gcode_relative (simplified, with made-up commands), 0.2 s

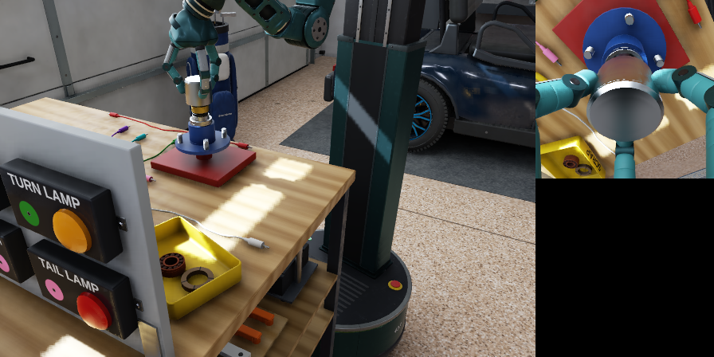R 491 -77 1026, 0 -1 -100, -61 79 0, 50, tips 0 -33 151, 29 17 151, -28 16 151. Base. Camera 1040 665 1308, -63 -61 -49, -70 72 0

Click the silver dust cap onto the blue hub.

G91 G1 X0.2 Y0.3 Z-20.3 A0.0 B0.0 C0.0 S35.0
